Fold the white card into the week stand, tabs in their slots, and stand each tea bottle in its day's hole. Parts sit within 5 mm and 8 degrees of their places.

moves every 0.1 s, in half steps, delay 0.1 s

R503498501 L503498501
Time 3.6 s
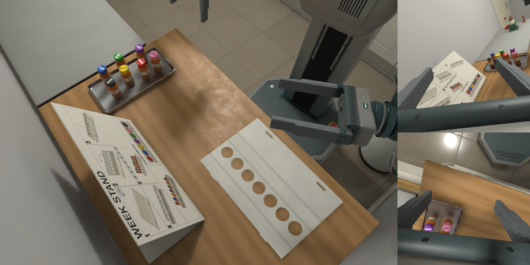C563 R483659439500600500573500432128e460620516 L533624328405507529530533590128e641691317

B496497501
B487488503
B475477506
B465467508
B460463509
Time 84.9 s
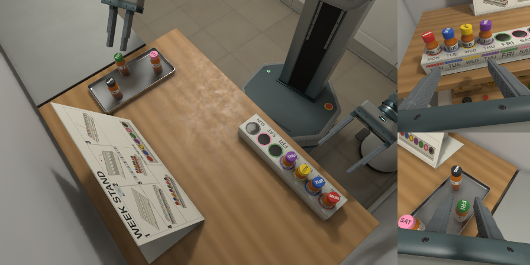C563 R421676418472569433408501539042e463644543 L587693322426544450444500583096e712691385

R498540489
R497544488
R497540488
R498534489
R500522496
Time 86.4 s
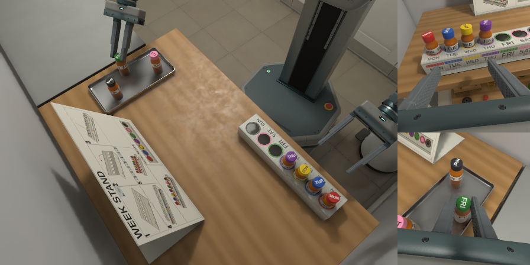C563 R420685415472569433408500539029e464650541 L587693322426544450444500583096e712691385

R509408499
R530404484500494500500
R559416462500488500500
R590444441500484500500
R608470428500480500500
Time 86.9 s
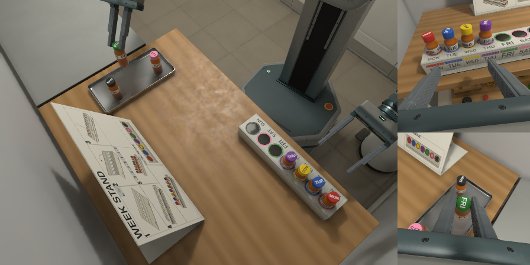C563 R427668411475569432406500535029e461646536 L587693322426544450444500583096e712691385

R620488420500478500500
R624496418499476498500
R625496417498476501500
R625498417498476501500
R625498417500476500500
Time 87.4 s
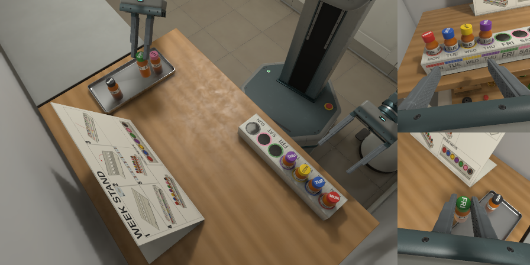C563 R448667396484569429402500522029e459652524 L587693322426544450444500583096e712691385

R626498419499476498500
R626498419499476498500e501528397
R626498419499476498500e504526395
R625498420500478500500e508524390
R626496419500478500500e513524387
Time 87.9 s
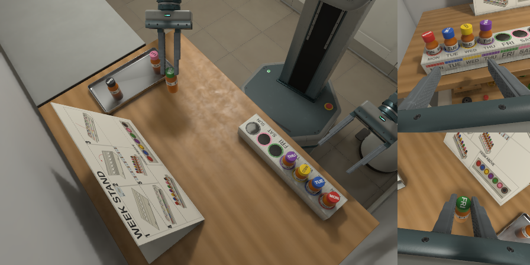C563 R472667380496569427400500506029e459659505 L587693322426544450444500583096e712691385

R626498419500478500500
R625498420498476501500
R625498420500476500500
R623498421498476501500
R625498420499476498500
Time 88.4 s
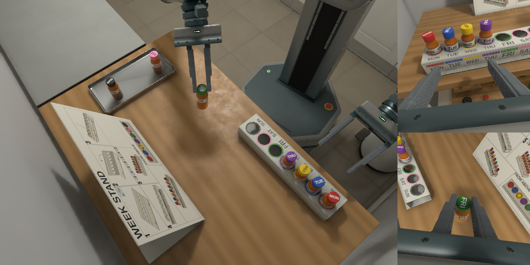C563 R499667362508569428401500489029e464663478 L587693322426544450444500583096e712691385

R625498420499476498500
R623498421499478498500
R624498423498478501500
R624498423498478501500
R624498423498478501500
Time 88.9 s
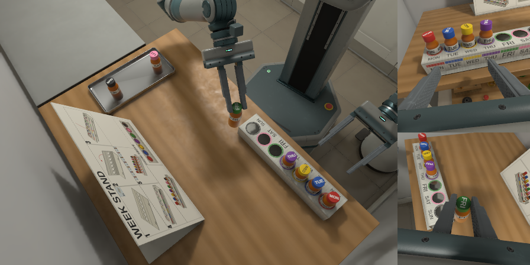C563 R523668346519569430404500473029e473665456 L587693322426544450444500583096e712691385

R622496424500476500500
R615498428500478500500
R602504436499480498500
R586512448497484499500
R559524467
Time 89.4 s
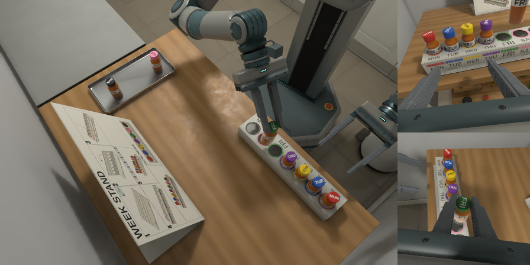C563 R544668332529569433408500461029e482663440 L587694322426544450444500583096e712691385

R534532482498494501500
R515526493
hold
hold
hold
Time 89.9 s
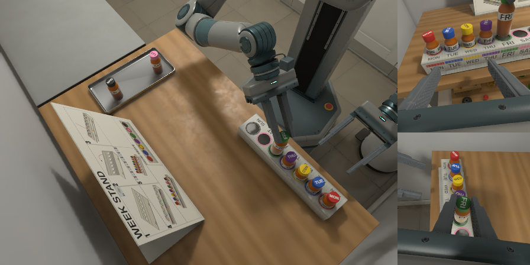C563 R549673329531568434410500457029e487666436 L587693322425544450444500583096e712691385

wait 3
R499498505
hold
hold
R498496504
hold
hold
R497500502
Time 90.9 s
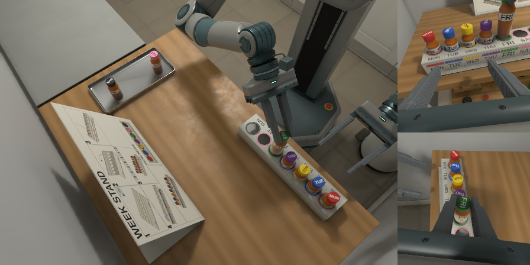C563 R549673329531568434410500457029e487666437 L587693322425544450444500583096e712691385

R497504502
R497512502
R497518502
R499524503
R499530503
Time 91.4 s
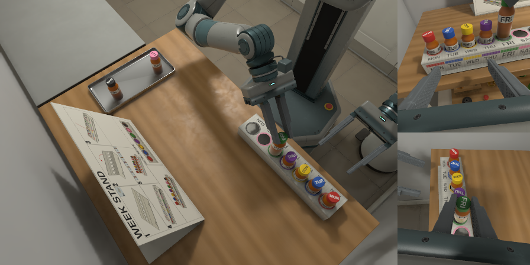C563 R549675329531568434410500457029e487667437 L587693322425544450444500583096e712691385

R499536503
R499550503
R498562501
R498568501
R498568501
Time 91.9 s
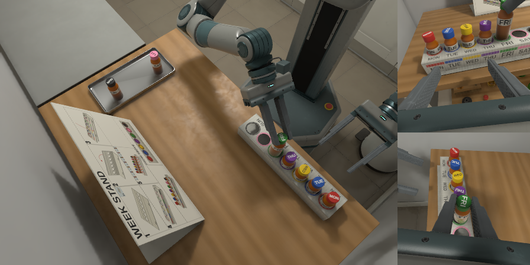C563 R549678329532565431410498457031e488671441 L587693322425544450444500583096e712691385

R496562500
hold
hold
hold
R497526502507502500500
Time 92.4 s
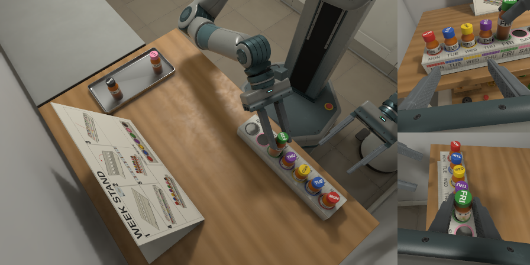C563 R549683329532566432410499457036e488673441 L587693322425544450444500583096e712691385

R497524502
hold
R497520502
R497512502
R497504502
R498498504
R500494504
R501490506
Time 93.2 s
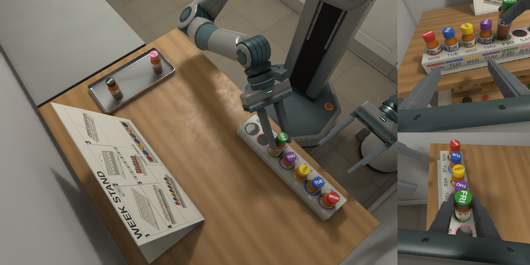C563 R549683329532568433410500457035e488672440 L587694322425544450444500583096e712691385

R504488507
hold
hold
hold
hold
